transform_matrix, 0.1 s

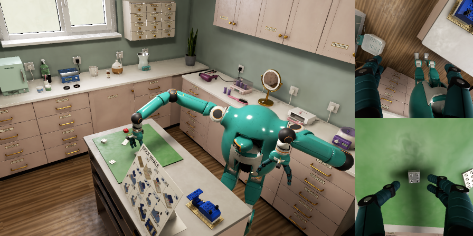R 357 -657 72, -2 -3 -100, -29 -96 4, 57, tips 0 -38 145, 12 36 147, -12 36 146. L 399 183 266, 0 -1 -100, 0 -100 1, 126, tips 0 75 145, 12 -74 147, -12 -74 147. Base. Camera 1460 160 1105, -78 -38 -50, -46 89 5
right matrix: 0.957 -0.289 -0.020 0.357 -0.289 -0.957 -0.035 -0.657 -0.009 0.039 -0.999 0.072; gripper: 0.057; thumb: 0.000 -0.038 0.145; index: 0.012 0.036 0.147; middle: -0.012 0.036 0.146
left matrix: 1.000 0.001 0.000 0.399 0.001 -1.000 -0.005 0.183 0.000 0.005 -1.000 0.266; gripper: 0.126; thumb: 0.000 0.075 0.145; index: 0.012 -0.074 0.147; middle: -0.012 -0.074 0.147
base: 0.000 0.000 0.000

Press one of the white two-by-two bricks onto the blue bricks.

right matrix: 0.956 -0.292 -0.021 0.356 -0.292 -0.955 -0.043 -0.660 -0.007 0.047 -0.999 0.066; index: 0.012 0.037 0.146; middle: -0.012 0.037 0.147
left matrix: 1.000 0.000 0.000 0.399 0.000 -1.000 -0.005 0.183 0.000 0.005 -1.000 0.266
